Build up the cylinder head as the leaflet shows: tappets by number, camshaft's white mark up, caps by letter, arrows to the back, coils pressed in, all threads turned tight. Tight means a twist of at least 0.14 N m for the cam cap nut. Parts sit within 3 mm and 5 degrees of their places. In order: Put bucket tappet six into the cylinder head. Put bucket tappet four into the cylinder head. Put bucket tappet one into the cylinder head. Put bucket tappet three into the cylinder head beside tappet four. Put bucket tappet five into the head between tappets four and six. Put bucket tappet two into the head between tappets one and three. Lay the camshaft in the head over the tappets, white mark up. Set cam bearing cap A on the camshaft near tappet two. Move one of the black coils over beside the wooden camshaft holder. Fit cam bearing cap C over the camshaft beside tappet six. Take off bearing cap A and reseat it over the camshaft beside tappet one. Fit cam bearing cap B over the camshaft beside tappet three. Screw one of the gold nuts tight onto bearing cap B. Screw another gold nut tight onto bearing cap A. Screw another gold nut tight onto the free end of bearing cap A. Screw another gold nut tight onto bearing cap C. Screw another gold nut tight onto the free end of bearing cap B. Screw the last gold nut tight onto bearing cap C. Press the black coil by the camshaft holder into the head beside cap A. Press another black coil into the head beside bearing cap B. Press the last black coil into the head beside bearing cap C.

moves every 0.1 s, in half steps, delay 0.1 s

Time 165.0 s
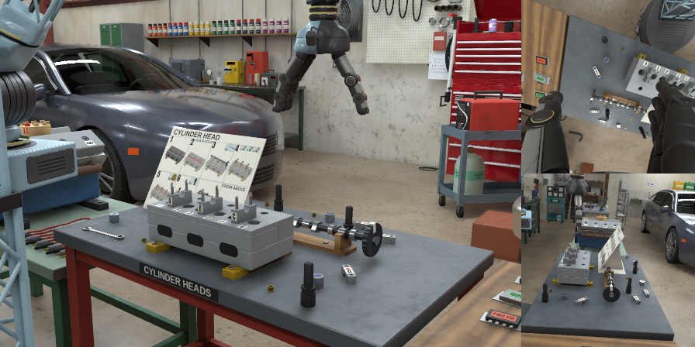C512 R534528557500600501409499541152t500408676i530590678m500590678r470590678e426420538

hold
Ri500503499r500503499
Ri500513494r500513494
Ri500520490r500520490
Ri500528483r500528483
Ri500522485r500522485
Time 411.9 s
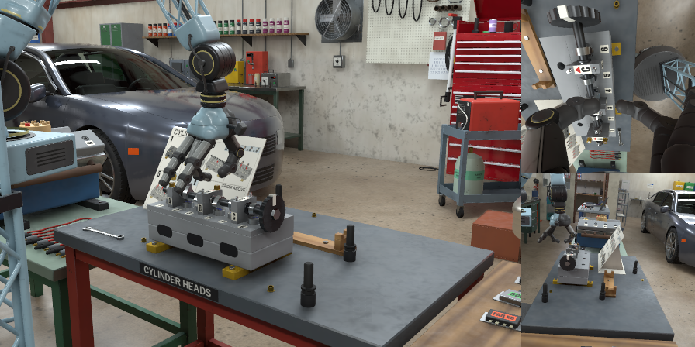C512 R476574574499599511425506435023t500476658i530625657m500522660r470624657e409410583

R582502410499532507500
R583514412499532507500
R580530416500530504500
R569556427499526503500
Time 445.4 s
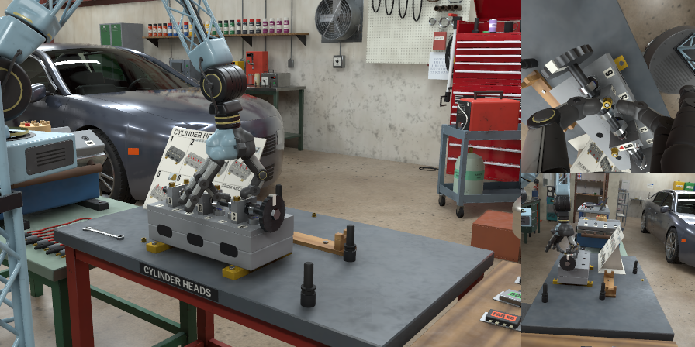C512 R486587575509600503404510473021t500477658i530621660m500522660r470623658e421420595

Rm500498500
hold
hold
R500498500500480500500
R501498502500464500500
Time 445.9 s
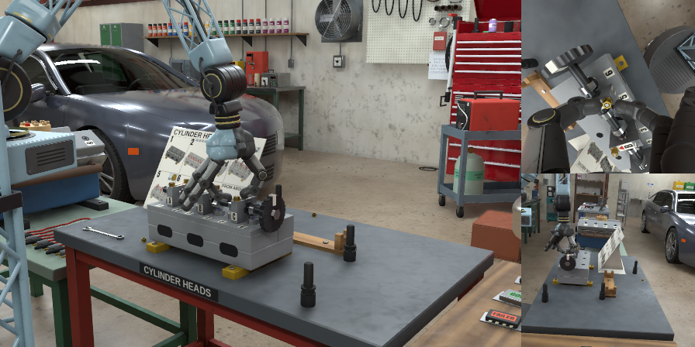C512 R486587575509600503405510471019t500478658i530625657m500520660r470624657e421420595

R500500500500474500500
hold
R499502503500498500500
hold
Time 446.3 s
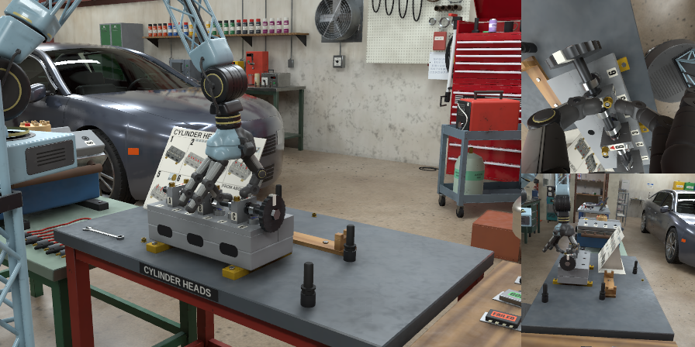C512 R486587575509600504411510456019t500478658i530624657m500520660r470624657e421420592

hold
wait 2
Rt500503500m500496500
Rt500504500m500495500
Rt500504500m500499500
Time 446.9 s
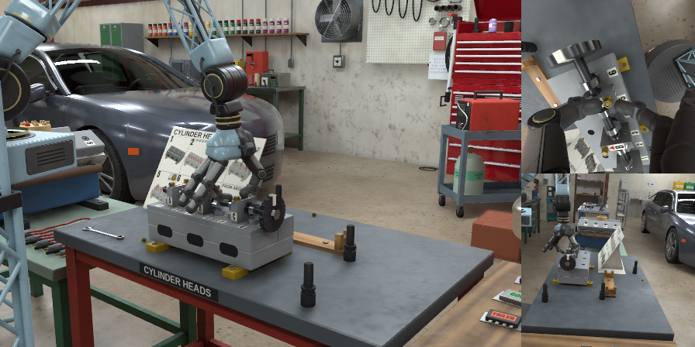C512 R487587575509600504411510456018t500478658i530624657m500520660r470624657e422420592

Rt500504500m500500499
Rt500499500m500498499
Rt500504497i500498501m500488494r500498502
Rt500512492i500496504m500474485r500496504
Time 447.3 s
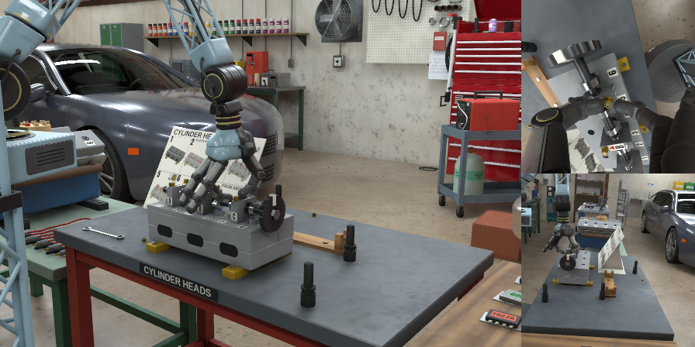C512 R487587575509600504411510456015t500481658i530624657m500520661r470624657e422420592

Rt500520486i500493506m500464473r500493506
R503500501t500522485i500492506m500462470r500492506
Rt500522486i500492506m500466473r500492506
Ri500492506r500492506
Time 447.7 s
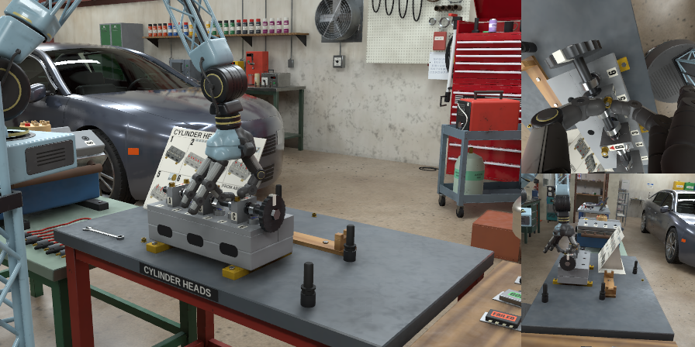C512 R486587575509600504411510456007t500483656i530618663m500514658r470618662e422420592

Ri500492505m500465473r500492505
Ri500492505r500492505
R500504500i500492505m500465472r500492505
R500506500500506500500i500492505r500492505
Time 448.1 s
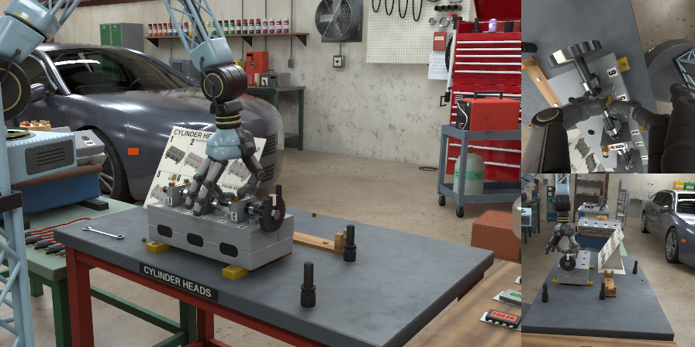C512 R486587575509600504411510456006t500484656i530607670m500514659r470608669e421420592

R501506502500516500500i500493504r500492505
R501506502500524500500r500492504
R501506502500528500500
R500506500500524500500i500498501
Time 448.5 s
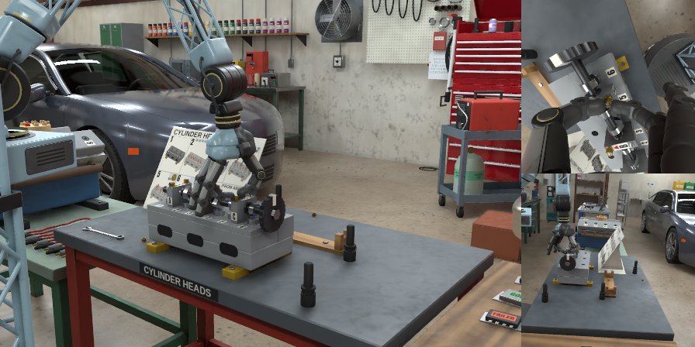C512 R487587575509600504408510463006t500484656i530600674m500514659r470600674e421420594

R500506500500514500500i500498501r500497501
hold
hold
R500506500500518500500
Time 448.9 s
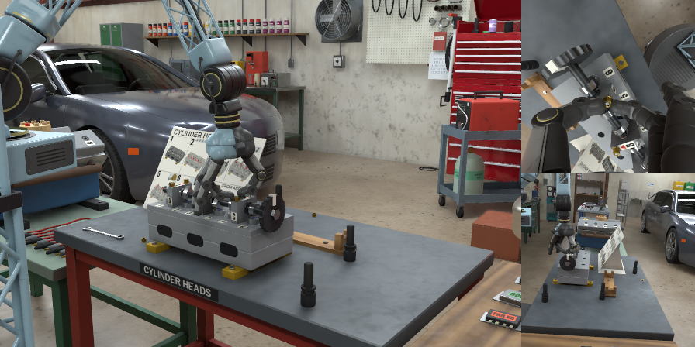C512 R487587575510600502404510475007t500484657i530598675m500514659r470595676e420421596

R500506500501532502500e499510520
R501506502501538502500
R500506500500536500500
R500508500500524500500
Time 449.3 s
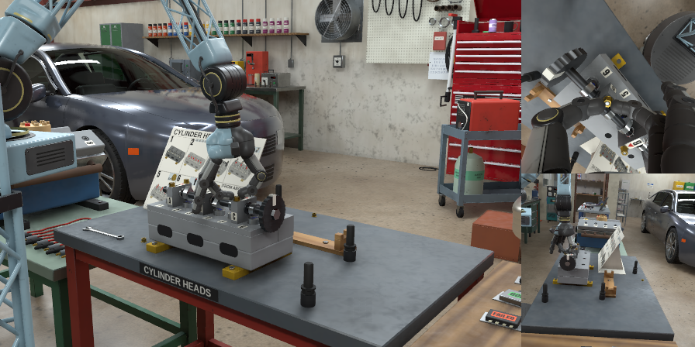C512 R487586575509600501401509492007t500483657i530598676m500514659r470594676e419422600

Rt500522483i500499500
hold
hold
Rt500512493m500480488
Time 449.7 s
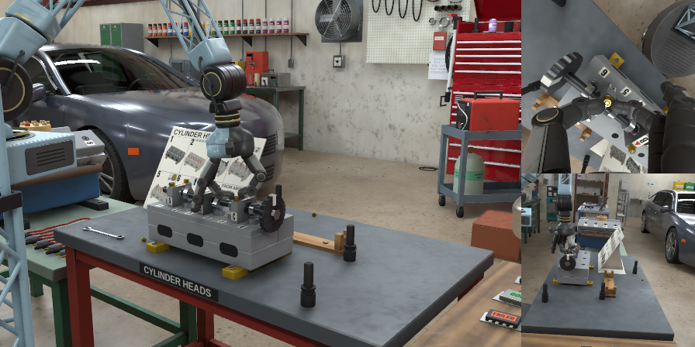C512 R487586576510600500400510501007t500483658i530596676m500514659r470594676e418422602

R499508498t500501500m500499500
Rt500499500m500500501
Rm500501500
Rt500498500m500501500
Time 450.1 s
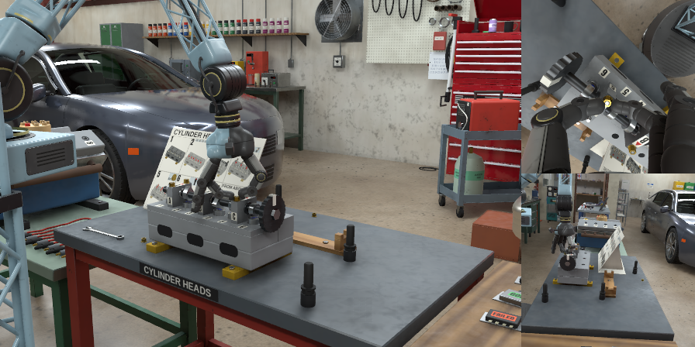C512 R487587576510600500400510502008t500482657i530596676m500514660r470594676e418423602

Rm500501500
Rt500495501i500502499m500505500r500502499
Rt500495500i500514492m500506500r500515492
Rt500495501i500519489m500507501r500520489
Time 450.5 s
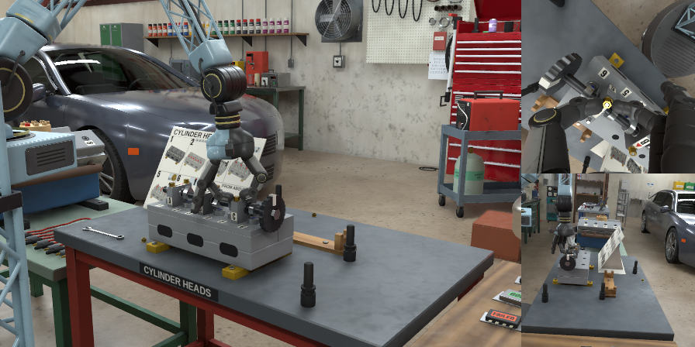C512 R487587575510600500400510502014t500479657i530597675m500517659r470595676e419423602

Rt500498500i500519488r500517490
R500498500t500501500i500515489m500504501r500514490
R500496500i500510492m500500501r500512491
R500496500m500498500
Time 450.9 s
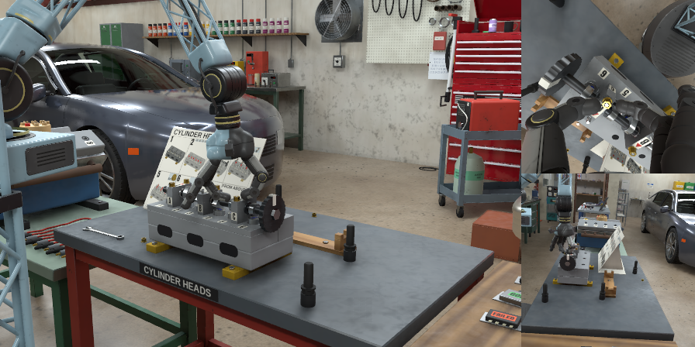C512 R487587575509600500400509502022t500477657i530619661m500523660r470617663e419423602

Ri500503497r500506496
R500498500i500502498
hold
hold
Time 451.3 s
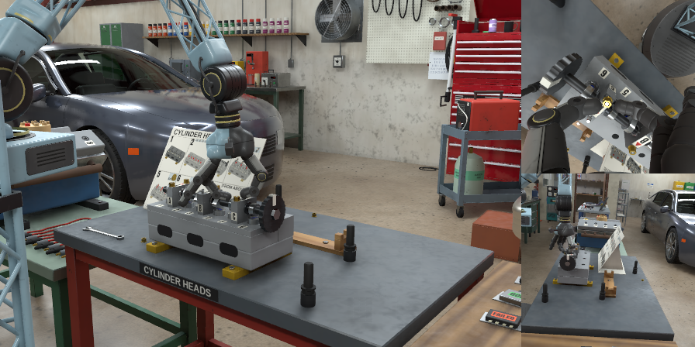C512 R487587575509600500400509502020t500478657i530624657m500521660r470624658e418423602

Rr500501499
hold
R502484504t500498500m500502500
R504458509498498501500
R518444534498494501500
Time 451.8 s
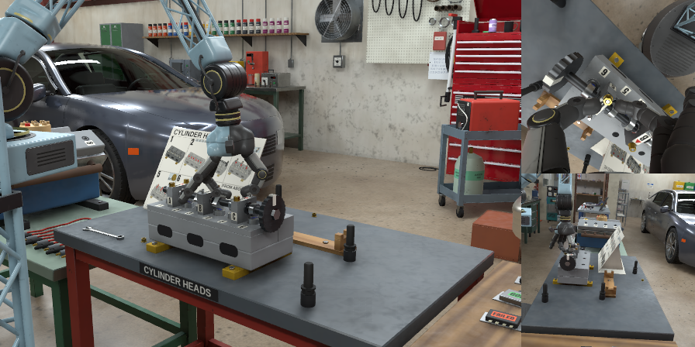C512 R487584576509600500400509502021t500477658i530624657m500521660r470623658e417422602

R537448569499490503500
R552466596499488503500
R559484608499486503500
R560494612499484503500
